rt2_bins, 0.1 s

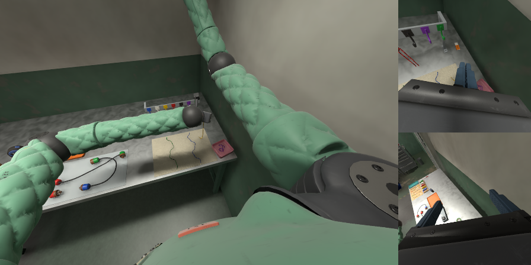R 1099 -189 706, 52 69 -50, 80 -60 0, 110. L 623 -292 248, 57 -56 -60, -70 -71 0, 2. Camera 139 -36 721, 60 -28 -75, -42 -91 0

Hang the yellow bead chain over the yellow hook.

0 128 128 128 128 128 128 0 138 134 138 129 129 131 255
